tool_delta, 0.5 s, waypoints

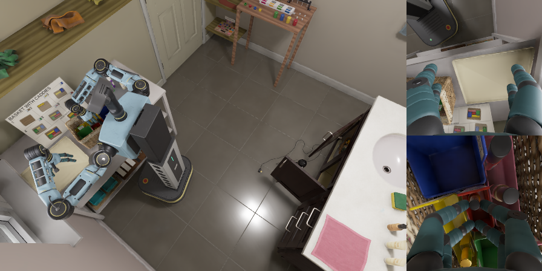R -806 1339 793, 15 98 9, 50 0 -87, 14, tips 19 -15 131, 19 16 131, -19 8 128, -19 -7 128. L -845 1188 411, -3 100 4, -76 0 -66, 112, tips 19 66 131, 19 -66 131, -19 -66 131, -19 66 131. Base. Camera 2210, -3 90 44, 100 3 0

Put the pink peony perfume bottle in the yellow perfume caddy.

R500500500500500500507t500497500i500503500m500510502r500490502 L500500500499500500500i500500500m500500500r500500500 B500500500
